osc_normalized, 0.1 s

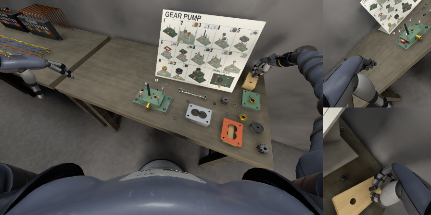R 676 -570 922, 0 0 -100, 100 0 0, 20, tips 15 29 124, 23 64 125, 6 64 125, -10 41 66, -21 39 60. L 400 399 1093, 0 0 -100, -87 50 0, 96, tips 15 12 123, 21 -106 124, 4 -106 125, -13 -107 122, -28 -104 102. Base. Head 1 58. Camera 119 2 1406, 52 1 -85, 2 -100 0

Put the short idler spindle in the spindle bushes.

[0.000, 0.000, 0.000, 0.000, 0.000, 0.000, 0.78, 0.000, 0.016, 0.000, 0.000, -0.015, 0.000, 0.003, -0.016, 0.000, 0.000, 0.000, 0.000, 0.000, 0.000, 0.000, 0.000, 0.000, 0.000, 0.000, 0.000, 0.000, -1.00, 0.000, 0.000, 0.000, 0.000, 0.000, 0.000, 0.000, 0.000, 0.000, 0.000, 0.000, 0.000, 0.000, 0.000, 0.000, 0.000, 0.000, 0.000, 0.000, 0.000]
